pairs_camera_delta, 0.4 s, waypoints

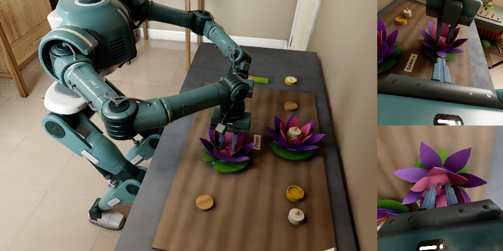R 119 60 964, -1 76 65, -98 -14 15, 24. L 145 -39 1035, -17 93 -32, -98 -12 16, 0. Base. Camera 1472, -1 -76 -65

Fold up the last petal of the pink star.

R: position x=+0 y=+1 z=-1 grip=-24 | L: position x=+0 y=+0 z=+0 | base forward=+0 left=+0 turn_left=+0.0
